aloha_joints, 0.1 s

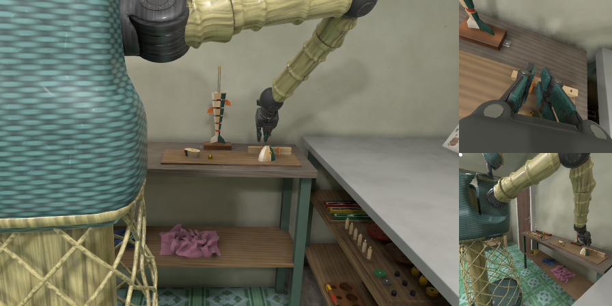R joints 130 69 11 108 21 21 -89, 727 -563 96, 69 1 -72, 1 -100 0, 14. Torso joints 722. Base. Camera -826 -316 463, 96 -7 -28, -6 -100 3
[2.275, 1.203, 0.189, 1.893, 0.371, 0.362, -1.562, 0.13, 0.722, 0.000, 0.000, 0.000]

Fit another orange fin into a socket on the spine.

[2.259, 1.225, 0.210, 1.900, 0.358, 0.391, -1.543, 0.13, 0.722, 0.000, 0.000, 0.000]
